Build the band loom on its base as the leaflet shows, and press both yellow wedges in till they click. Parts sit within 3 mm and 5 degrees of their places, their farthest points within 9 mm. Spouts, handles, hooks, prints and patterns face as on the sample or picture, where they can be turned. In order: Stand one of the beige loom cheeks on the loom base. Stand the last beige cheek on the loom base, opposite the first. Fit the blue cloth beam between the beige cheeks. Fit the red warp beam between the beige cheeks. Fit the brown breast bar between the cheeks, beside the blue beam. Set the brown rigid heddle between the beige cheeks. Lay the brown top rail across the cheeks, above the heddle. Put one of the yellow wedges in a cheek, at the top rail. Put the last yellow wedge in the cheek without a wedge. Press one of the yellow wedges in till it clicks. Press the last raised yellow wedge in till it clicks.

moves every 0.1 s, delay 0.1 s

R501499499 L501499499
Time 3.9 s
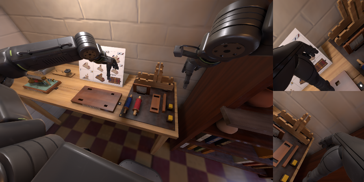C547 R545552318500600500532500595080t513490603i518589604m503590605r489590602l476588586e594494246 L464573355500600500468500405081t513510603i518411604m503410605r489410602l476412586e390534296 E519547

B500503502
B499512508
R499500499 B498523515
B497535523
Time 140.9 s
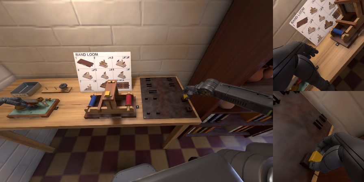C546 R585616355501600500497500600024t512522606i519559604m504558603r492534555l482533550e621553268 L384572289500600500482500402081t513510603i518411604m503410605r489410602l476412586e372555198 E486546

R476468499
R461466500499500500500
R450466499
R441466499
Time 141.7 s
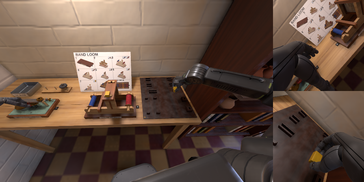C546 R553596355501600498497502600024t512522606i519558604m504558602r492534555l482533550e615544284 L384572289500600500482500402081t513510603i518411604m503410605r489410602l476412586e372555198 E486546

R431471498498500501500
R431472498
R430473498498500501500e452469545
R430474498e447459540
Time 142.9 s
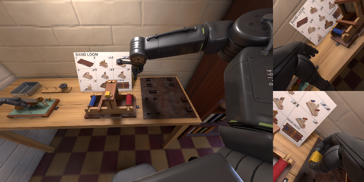C546 R487573354499600493498507600024t512522606i519558604m504558602r492534555l482533550e563513312 L384572289500600500482500402081t513510603i518411604m503410605r489410602l476412586e373555198 E486546

R431485499e430488500
R436489498e437497500
R444494499500500501500e444504500
R455500499
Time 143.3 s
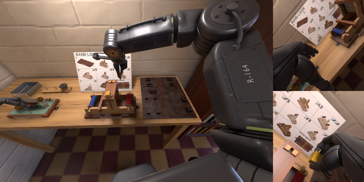C546 R467570354499600492498508600024t512522606i519558604m504558602r492534555l482533550e543510312 L384572289500600500482500402081t513510603i518411604m503410605r489410602l476412586e373555198 E486546

R466504499
R480505499
hold
R498501499
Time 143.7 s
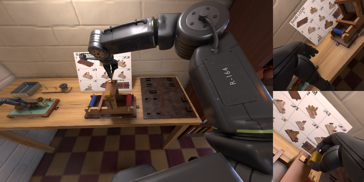C546 R460572354499600492498508600024t512522606i519558604m504558602r492534555l482533550e534512312 L385572289500600500482500402081t513510603i518411604m503410605r489410602l476412586e373555198 E486546

hold
R501500499
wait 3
R503499499
hold
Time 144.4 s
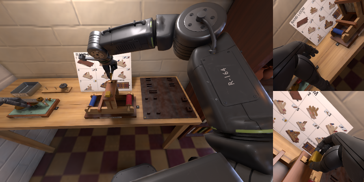C546 R460572354498600492498508600024t512522606i519558604m504558602r492534555l482533550e534513312 L384572289500600500482500402081t513510603i518411604m503410605r489410602l476412586e373555198 E486546

R503499499
hold
hold
R501501499500499501500
R501503499499497501500
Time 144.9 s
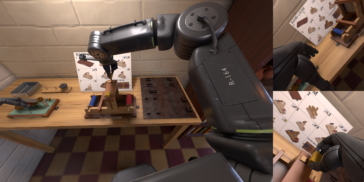C546 R460572354498600492498508600024t512522606i519558604m504558602r492534555l482533550e534512312 L384572289500600500482500402081t513510603i518411604m503410605r489410602l476412586e373555198 E486546

R501505499
R501507499
R501508499
R501508499
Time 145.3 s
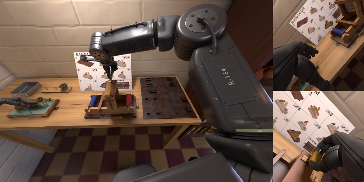C546 R460574354498600491496509600024t512522606i519558604m504558602r492534555l482533550e535514313 L384572289500600500482500402081t513510603i518411604m503410605r489410602l476412586e373555198 E486546

R501507499
R502507499
R502505499
hold
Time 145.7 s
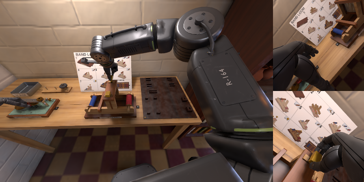C546 R460576353498600491496509600024t512522606i519558604m504558602r492534555l482533550e535515313 L384572289500600500482500402081t513510603i518411604m503410605r489410602l476412586e373555198 E486546

hold
hold
hold
R501504499
R501508500
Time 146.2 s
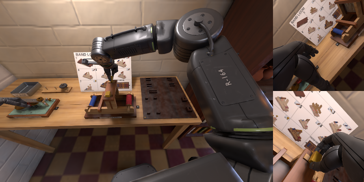C546 R460577353498600491496509600024t512522606i519558604m504558602r492534555l482533550e535515313 L384572289500600500482500402081t513510603i518411604m503410605r489410602l476412586e373555198 E486546

R501512499
R501512499
R502508499
hold
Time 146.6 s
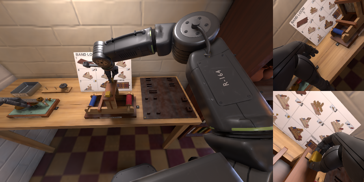C546 R460581353498600491496509600023t512522606i519558604m504558602r492534555l482533550e535517314 L384572289500600500482500402081t513510603i518411604m503410605r489410602l476412586e373555198 E486546

hold
R501501499500501500500
hold
hold
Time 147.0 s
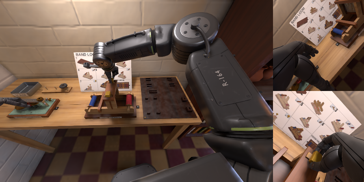C546 R460581354498600491496509600023t512522606i519558604m504558602r492534555l482533550e534517314 L384572289500600500482500402081t513510603i518411604m503410605r489410602l476412586e373555198 E486546

Rt500508499i500497500m500497499
Rt500503500i500499500m500499500
R502500499t500499500i500501500m500501500
Ri500501500m500501500
Rt500498499i500502500m500502500
Rt500498499i500503500m500502500
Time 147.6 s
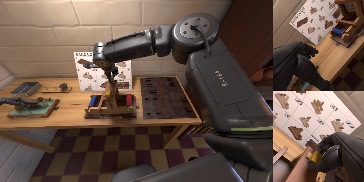C546 R460581353498600491496509600028t512520605i519560604m503560602r492534555l482533550e534517314 L384572289500600500482500402081t513510603i518411604m503410605r489410602l476412586e373555198 E486546

R501499499t500494499i500506500m500506501
Rt500493500i500505501m501506502
Rt500495500
Rt500498500i501500501m501501502
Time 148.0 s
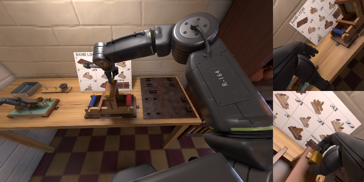C546 R460581354498600491496509600040t512513605i519566605m504566604r492534555l482533550e534517314 L384572289500600500482500402081t513510603i518411604m503410605r489410602l476412586e373555198 E486546

Rt501500499i501498500m501499501
hold
R502498499t500501500i500499500
R502494499
R501490499e499494497
R501485499
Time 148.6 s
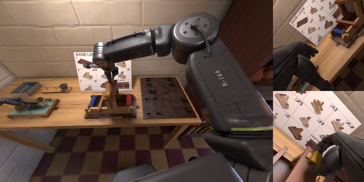C546 R460580353498600491496509600038t512514605i520564605m505565605r492534555l482533550e535516314 L384572289500600500482500402081t513510603i518411604m503410605r489410602l476412586e373555198 E486546

R501483499
R501486499
hold
hold
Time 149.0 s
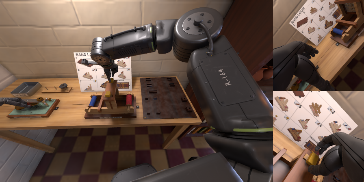C546 R460576353498600491496509600037t512514605i520564605m505565605r492534555l482533550e535514313 L384572289500600500482500402081t513510603i518411604m503410605r489410602l476412586e373555198 E486546

R502498500
hold
hold
Rt501508500i498494500m498494500
Rt502515500i498490501m498488501
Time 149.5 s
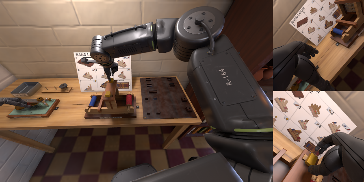C546 R460575354498600491496509600030t513518605i519561605m504562605r492534555l482533550e535514313 L384572289500600500482500402081t513510603i518411604m503410605r489410602l476412586e373555198 E486546

Ri499490501m499488501
Ri499489500m500489500
Rm500493499
hold
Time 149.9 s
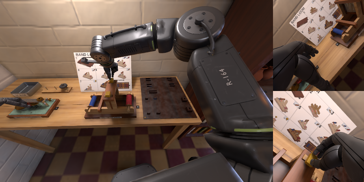C546 R460575354498600491496509600007t514529605i518549606m503549606r492534555l482533550e535514313 L384572289500600500482500402081t513510603i518411604m503410605r489410602l476412586e373555198 E486546

hold
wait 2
R501502499505500499500
R500505498509500498500
R500508498509500498500
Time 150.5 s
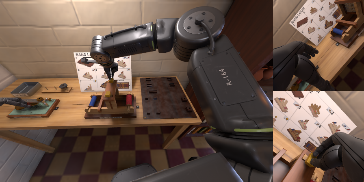C546 R460576354498600493497507600006t514529605i517548606m503548605r492534555l482533550e534514313 L384572289500600500482500402081t513510603i518411604m503410605r489410602l476412586e373555198 E486546

R500509499
R501511500
R502514500501500500500
R502514501t499501499i501500499
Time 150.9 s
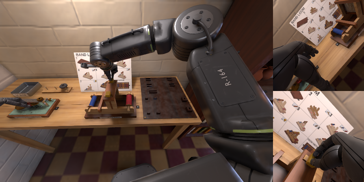C546 R460577354499600500497500600006t514529605i517548606m503548605r492534555l482533550e533514313 L384572289500600500482500402081t513510603i518411604m503410605r489410602l476412586e373555198 E486546

R502514501
Rt498501500
Rt497501501i500499500
Rt496502501m500500501
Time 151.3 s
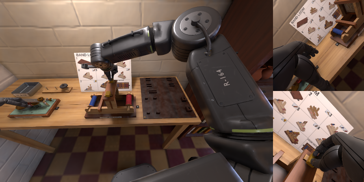C545 R460578355499600501496499600005t514530604i518548605m503548605r492534555l482533550e533514314 L384572290500600500482500402081t513510603i518411604m503410605r489410602l476412586e372555199 E486546

hold
R502512502
R502503502
R502493501e499494496
R502487496
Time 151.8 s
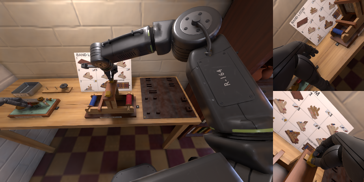C546 R460577354499600500496500600004t514531605i518547605m503548606r492534555l482533550e533514313 L384572290500600500482500402081t513510603i518411604m503410605r489410602l476412586e373555199 E486546

R503482488t496498499
R503483473t499498499
R503488461
R503495452t501500500e501483490
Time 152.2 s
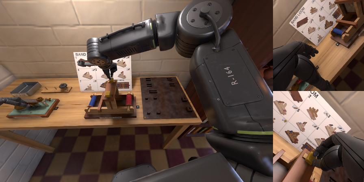C546 R460572346500600500497500600005t511530604i518547605m503548606r492534555l482533550e535509310 L384572289500600500482500402081t513510603i518411604m503410605r489410602l476412586e373555198 E486546

R502498447e497478485
R503501449e493475480
R503502454e492478482
R503508464
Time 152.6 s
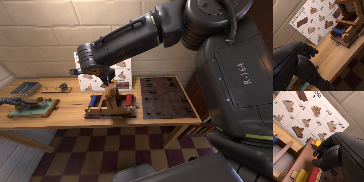C546 R461573331500600501496499600005t511530604i518547605m503548606r492534555l482533550e534502305 L384572289500600500482500402081t513510603i518411604m503410605r489410602l476412586e373555198 E486546

R502513475
R502516486
R502516494
R502516498
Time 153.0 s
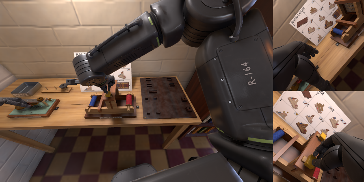C546 R461577327500600500497500600005t511530604i518547605m503548606r492534555l482533550e532502304 L384572289500600500482500402081t513510603i518411604m503410605r489410602l476412586e373555198 E486546

R502514499
R502514499
Rt500500501i499501501m500501501
hold
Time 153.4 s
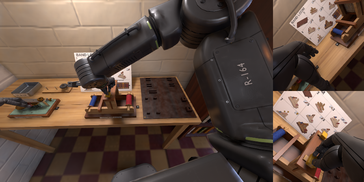C545 R461578327499600501496499600005t511530604i518548605m503548605r492534555l482533550e531502306 L384572290500600500482500402081t513510603i518411604m503410605r489410602l476412586e372555199 E486546

Rt501499501i498501501m500501501
Rt501498501
R502514501t502496501
R503511501t502499500i501500500m500499500
R503498501t501500500m500501500
R505483500i500501500m500501500e505491494
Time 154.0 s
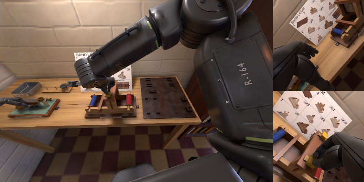C545 R461578327499600501496499600004t511531604i517547605m503547605r492534555l482533550e532502306 L384572290500600500482500402081t513510603i518411604m503410605r489410602l476412586e372555199 E486546

R510470499500499499500t499499500i499502500m500502500e515485491
R519461496500498500500t500496500i500505500m500504500e525481489
R532466491500496500500t501490500i501510500m501509500
R545476489500495500500t501486500i502514500m501514500e546481487
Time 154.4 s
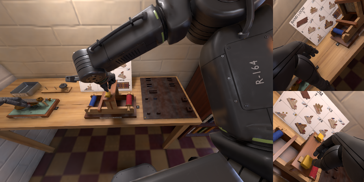C546 R464569326499600500495500600009t511528604i517551605m503551605r492534555l482533550e539497302 L385572289500600500482500402081t513510603i518411604m503410605r489410602l476412586e373555198 E486546

R557486488500493500500t501483500i502516500m501517500e556481483
R565491487500492500500t501486500i501513500m501514500e565485482
R568494486500491499500i501508500m501508500e571494483
R566495485500492499500
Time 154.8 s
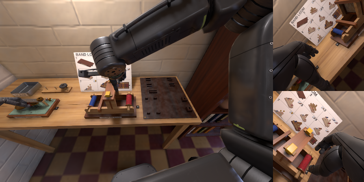C546 R481565323499600501488499599045t512511604i519568606m505569605r492534555l482533550e558492297 L384572289500600500482500402081t513510603i518411604m503410605r489410602l476412586e373555198 E486546

R558497487499493499500e566513489
R547498489499494499500e555516492
R530499493
hold
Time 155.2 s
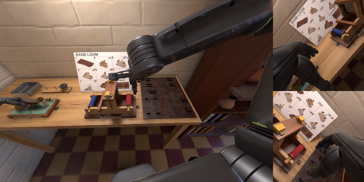C546 R497563319500600500480500598049t513508604i520570606m505570605r492534555l482533550e576496294 L384572289500600500482500402081t513510603i518411604m503410605r489410602l476412586e372555198 E486546

R507500498
R503500499500500500500
hold
hold
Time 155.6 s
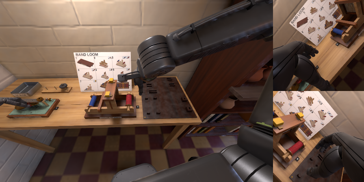C546 R500563319500600500479500598049t513508604i520570606m505570605r492534555l482533550e578497293 L384572289500600500482500402081t513510603i518411604m503410605r489410602l476412586e373555198 E486546

hold
hold
hold
hold
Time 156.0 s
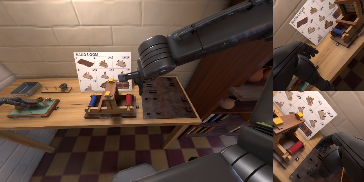C546 R500563319500600500479500598049t513508604i520570606m505570605r492534555l482533550e578497293 L384572289500600500482500402081t513510603i518411604m503410605r489410602l476412586e372555198 E486546

hold
hold
hold
hold
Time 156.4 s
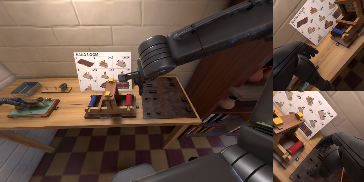C546 R500563319500600500479500598049t513508604i520570606m505570605r492534555l482533550e578497293 L384572289500600500482500402081t513510603i518411604m503410605r489410602l476412586e372555198 E486546

hold
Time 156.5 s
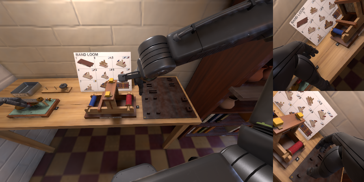C546 R500563319500600500479500598049t513508604i520570606m505570605r492534555l482533550e578497293 L384572289500600500482500402081t513510603i518411604m503410605r489410602l476412586e372555198 E486546

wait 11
R501499499
done
